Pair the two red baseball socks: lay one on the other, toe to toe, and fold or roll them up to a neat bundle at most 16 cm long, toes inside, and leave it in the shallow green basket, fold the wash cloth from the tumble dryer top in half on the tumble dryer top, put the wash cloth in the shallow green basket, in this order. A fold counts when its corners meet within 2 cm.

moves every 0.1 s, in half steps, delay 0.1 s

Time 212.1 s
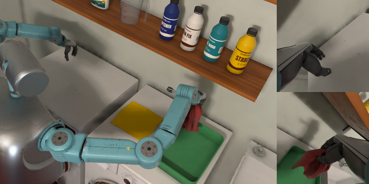C542 R599711464514598514573480565014t515532625i522562625m504560626e539691381 L433749585501600500453501412046t515483625i521423625m504422625e357685532

R553532480496502502500
R551534481496500502500
R550534482496500502500
R550532480496500502500
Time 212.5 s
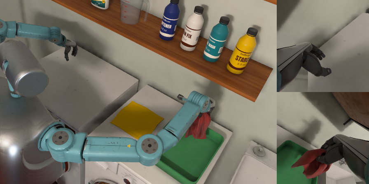C542 R610718459512599511574483565014t515532625i522562625m504560626e539693385 L433749585501600500453500412046t515483625i521423625m504422625e357685532

R547530481497500504500
R528520489
R510508497
hold
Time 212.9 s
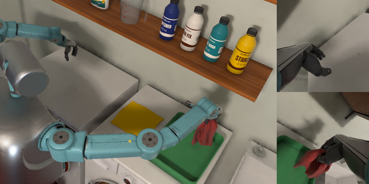C542 R617724456510599510574486566014t515532625i522562625m504560626e539694393 L433749585500600500453500412046t515483625i521423625m504422625e357685532

hold
hold
hold
R500498500
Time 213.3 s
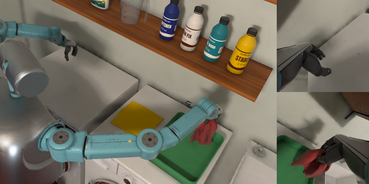C542 R618724456510599509574486566014t515532625i522562625m504560626e539694393 L433749585501600500453500412046t515483625i521423625m504422625e357685532

hold
R501498502
hold
hold
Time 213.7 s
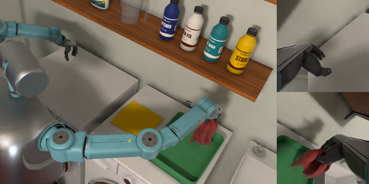C542 R618723456510599509574486566014t515532625i522562625m504560626e539694393 L433749585501600500453500412046t515483625i521423625m504422625e357685532

hold
hold
hold
hold
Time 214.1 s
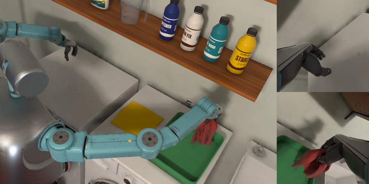C542 R618723456510599509574486566014t515532625i522562625m504560626e539694393 L433749585501600500453500412046t515483625i521423625m504422625e357685532

hold
hold
hold
hold
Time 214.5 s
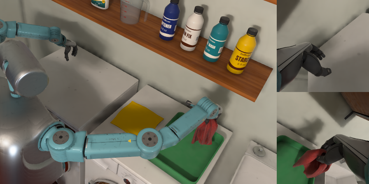C542 R618723456510599509574486566014t515532625i522562625m504560626e539694393 L433749585501600500453500412046t515483625i521423625m504422625e357685532

hold
hold
hold
hold
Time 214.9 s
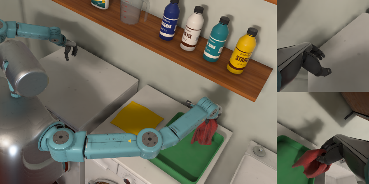C542 R618723456510599509574486566014t515532625i522562625m504560626e539694393 L433749585501600500453500412046t515483625i521423625m504422625e357685532

hold
hold
hold
hold
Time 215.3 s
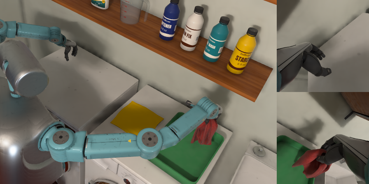C542 R618723456510599509574486566014t515532625i522562625m504560626e539694393 L433749585501600500453500412046t515483625i521423625m504422625e357685532

hold
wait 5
R494518506498500501500
R487534514496500502500
R484540520497500504500
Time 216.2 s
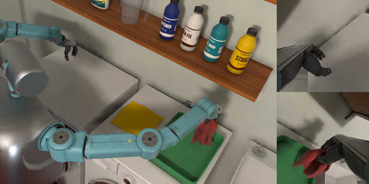C542 R617725457510599509574486566014t515532625i522562625m504560626e539694393 L433749585501600500453500412046t515483625i521423625m504422625e357685532

R481538524e501506497
R479536528499500503500
R477534529497500504500
R475536529
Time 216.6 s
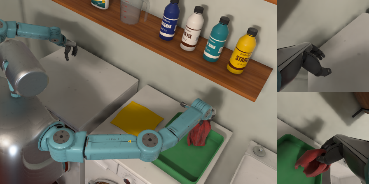C542 R613733461508599508575489566014t515532625i522562625m504560626e539696393 L433749585501600500453500412046t515483625i521423625m504422625e357685532

R475536529498500501500
R477534529498500501500
R475534529
R475534529499500503500
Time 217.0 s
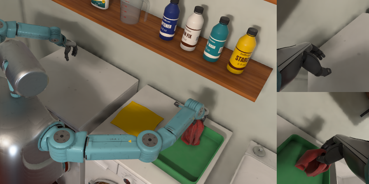C542 R608740467507600506575491566014t515532625i522562625m504560626e539699394 L433749585501600500453500412046t515483625i521423625m504422625e357685532

R475534529499500503500
R477534529497500504500
R475534529
R475534529
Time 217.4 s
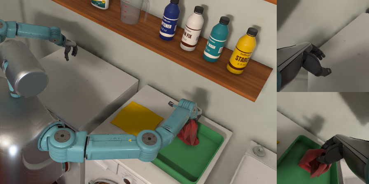C542 R603748474505600505575493566014t515532625i522562625m504560626e539702397 L433749585501600500453500412046t515483625i521423625m504422625e357685532

R479532528498500501500
R487520518
hold
hold
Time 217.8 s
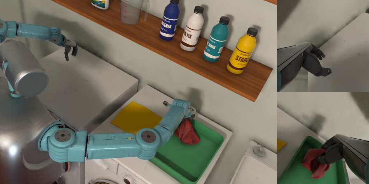C542 R598754479504600503575495566014t515532625i522562625m504560626e539704400 L433749585501600500453500412046t515483625i521423625m504422625e357685532

R499498498
hold
hold
hold
